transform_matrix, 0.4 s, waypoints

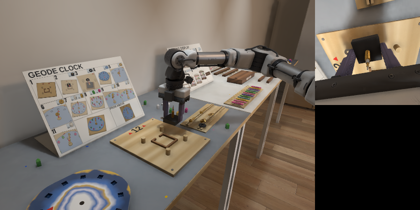R 710 184 76, 0 0 -100, -96 -28 0, 55. Base. Camera 186 698 426, 71 -59 -38, -63 -77 1
matrix: 0.283 -0.959 0.004 0.710 -0.959 -0.283 -0.004 0.184 0.005 -0.003 -1.000 0.076; gripper: 0.055
base: 0.000 0.000 0.000

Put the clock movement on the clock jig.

matrix: 0.208 -0.978 0.004 0.673 -0.978 -0.208 -0.006 0.259 0.006 -0.002 -1.000 0.057; gripper: 0.040
